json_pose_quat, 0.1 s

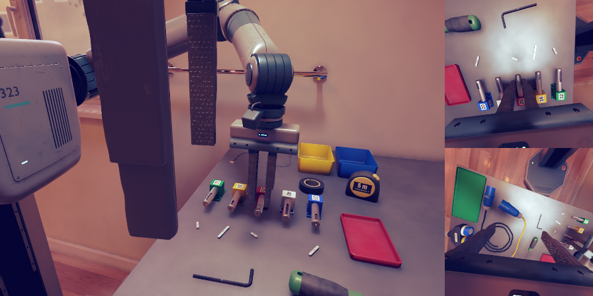R 511 -293 266, 0 0 -100, 0 100 0, 128. L 584 17 46, 0 0 -100, -98 18 0, 20. Camera 560 -470 345, -11 93 -36, 99 12 1
{"right": {"position": [0.511, -0.293, 0.266], "rotation": [0.001, 0.000, -1.000, -0.001], "gripper": 0.128}, "left": {"position": [0.584, 0.017, 0.046], "rotation": [0.001, 0.641, -0.767, -0.001], "gripper": 0.020}}

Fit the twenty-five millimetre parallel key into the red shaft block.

{"left": {"position": [0.585, 0.017, 0.075], "rotation": [0.001, 0.641, -0.767, -0.002], "gripper": 0.023}}
